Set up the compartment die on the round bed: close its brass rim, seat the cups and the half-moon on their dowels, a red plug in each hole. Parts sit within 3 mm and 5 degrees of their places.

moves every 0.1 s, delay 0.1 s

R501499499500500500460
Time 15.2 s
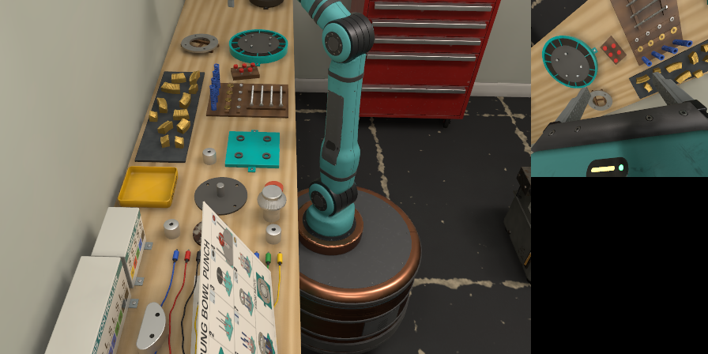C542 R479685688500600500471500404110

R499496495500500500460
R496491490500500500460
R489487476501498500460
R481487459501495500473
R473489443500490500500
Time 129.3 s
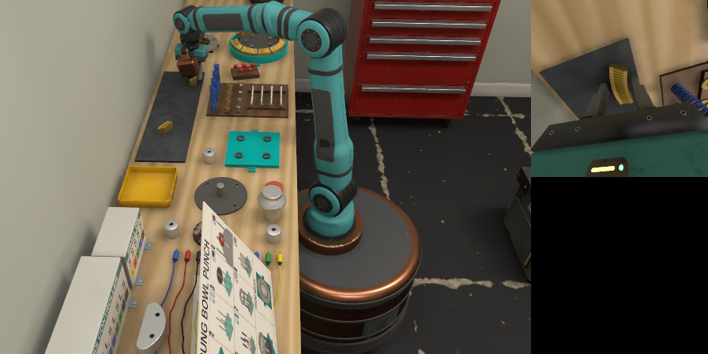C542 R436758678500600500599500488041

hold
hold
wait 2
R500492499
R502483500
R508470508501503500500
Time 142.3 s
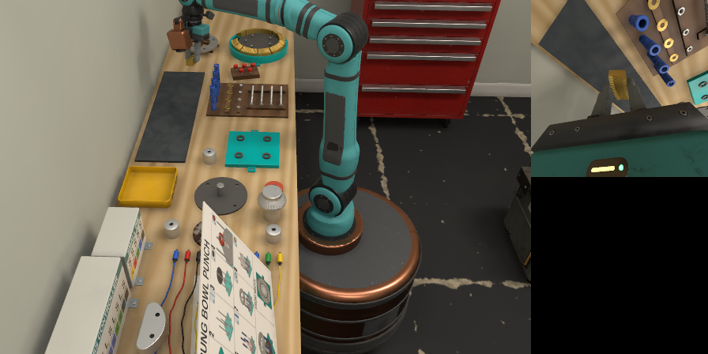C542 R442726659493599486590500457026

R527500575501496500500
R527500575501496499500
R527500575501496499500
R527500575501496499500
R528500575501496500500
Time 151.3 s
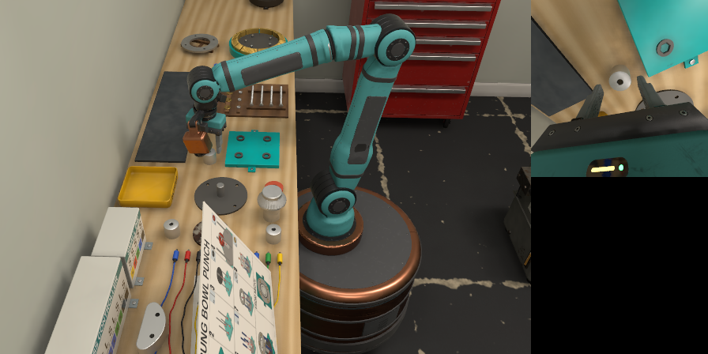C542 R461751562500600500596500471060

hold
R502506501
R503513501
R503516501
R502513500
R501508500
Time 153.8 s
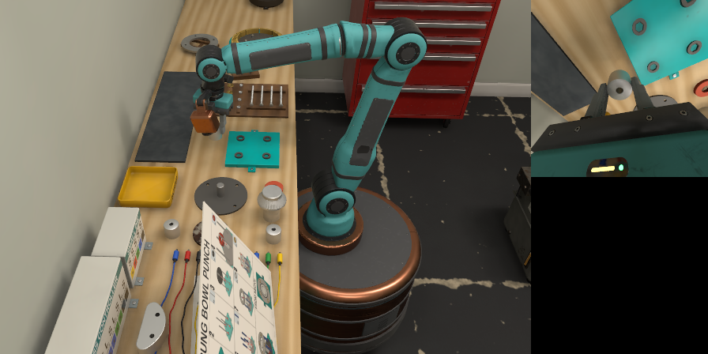C542 R467740575500600499596500471041

R525497573
R521499574502500499500
R518499575
R516500575
R514500576
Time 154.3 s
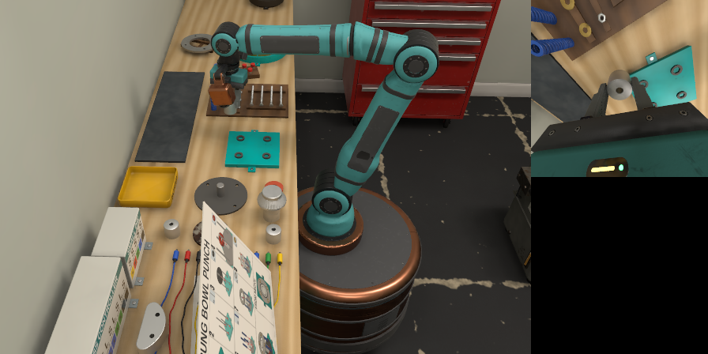C542 R477738607500600499596500472041

R513499577
R512499579
R512499580
R511500580
R511499580
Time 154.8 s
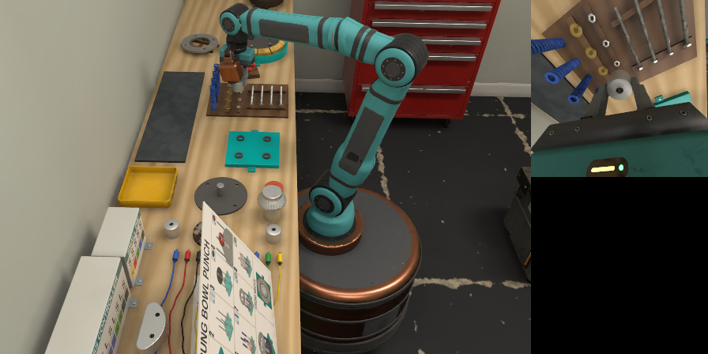C542 R481738641500600499596500472041

R510500579
R510500580
R510500580
R510500580
R509499579
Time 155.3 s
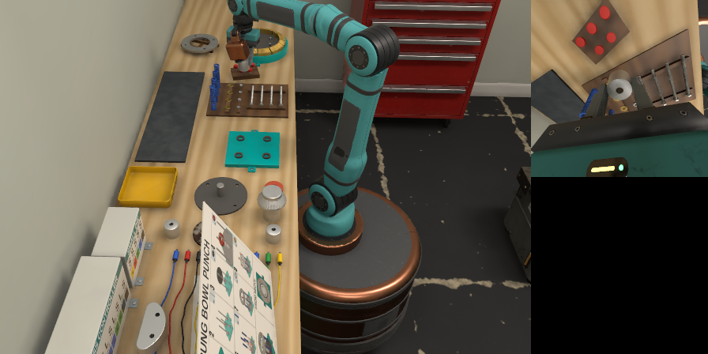C542 R485738676500600500596500472041

R509500579
R509500579
R509501579
R509503577
R508505574
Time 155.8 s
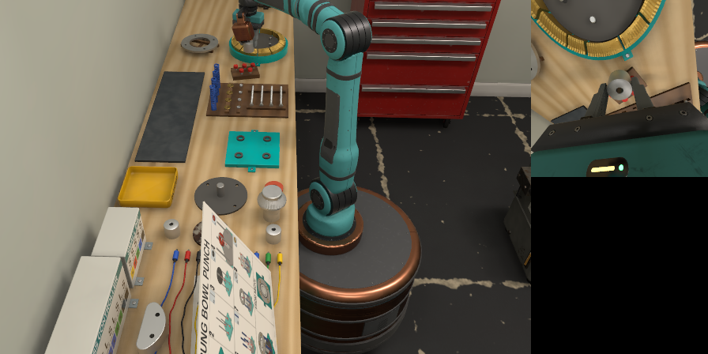C542 R489738710500600500596500471041

R507509562
R505512548
R504513529
R502512514
R501508504
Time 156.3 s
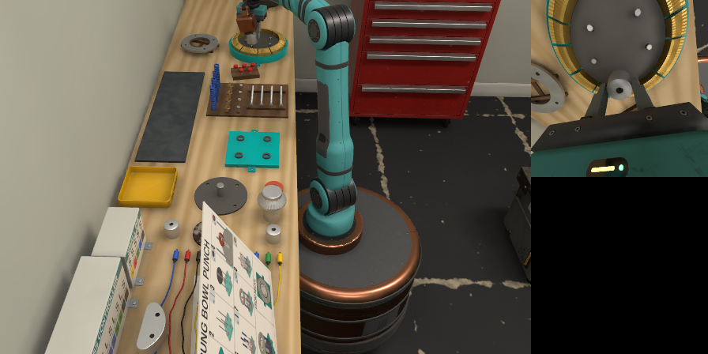C542 R491743733500600500596500471041

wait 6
R500498498
hold
hold
hold
R500499499
R499501499
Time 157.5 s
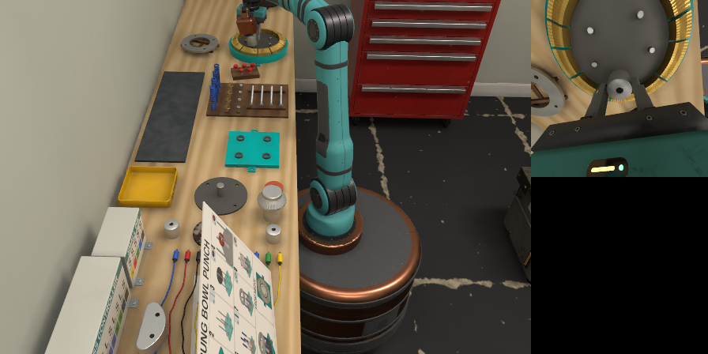C542 R491745734500600500596500471041

R499505499
R500508499
R500510499499500501500
R500509499
R501506499
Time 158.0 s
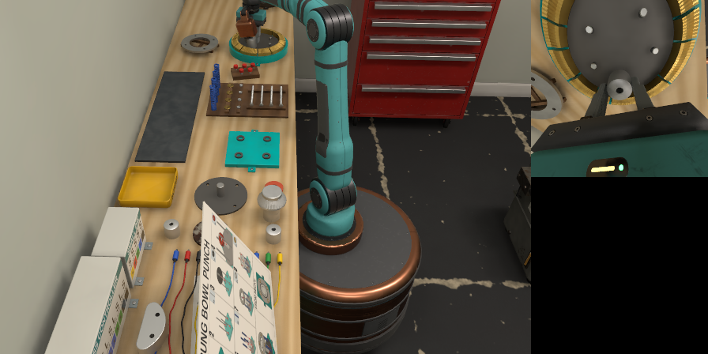C542 R490749734500600500596500471041

hold
hold
hold
R500499499501500500514
hold
hold
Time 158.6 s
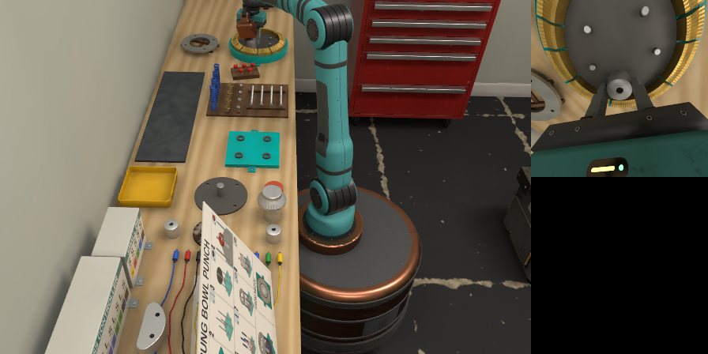C542 R490750734499600500596500471044

hold
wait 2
R501491498
R501481498
R501464493
R502451486
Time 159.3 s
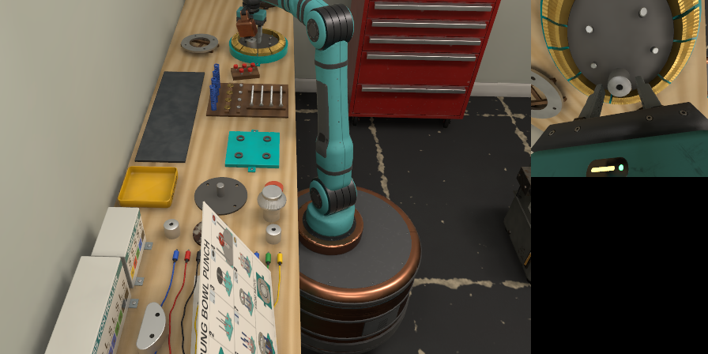C542 R490746734499600500596501471055

R503447468
R504452451500499500505
R505464436
R506476428500498500500
R506487424
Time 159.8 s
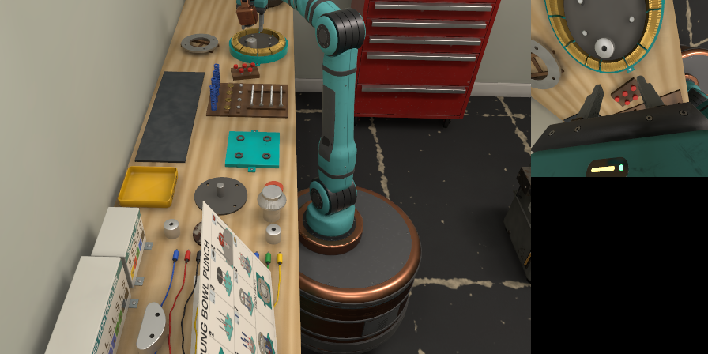C542 R492727716500600501596501472060

R506493422499498500500
R506497421499498500500
R506498422499498500500
R506499421499497500500
R506499421499497500500
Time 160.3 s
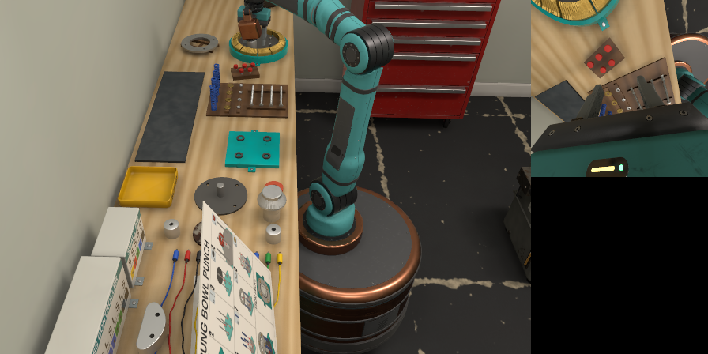C542 R494725682500600501597500475060

R506499421499497500500
R506499422500497500500
R506499422
R507500422499497500500
R507499422499497501500
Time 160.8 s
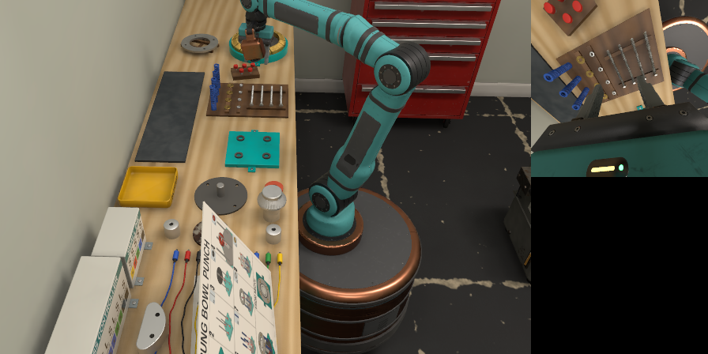C542 R497725647500600501598500479060

R506499423499497501500
R506499426
R505500431499498500500
R505499436499497500500
R505499440
